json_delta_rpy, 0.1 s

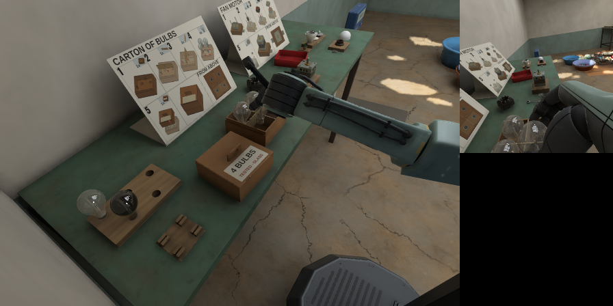R 559 -120 140, 67 -17 -72, -22 -98 2, 49, tips 19 20 148, 31 86 150, 8 89 150, -13 51 67. Camera 246 413 546, 46 -54 -71, -80 -60 -6

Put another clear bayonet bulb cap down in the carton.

{"arm": {"position": {"x": -0.2, "y": 0.2, "z": -9.5}, "grip": 0.29}}
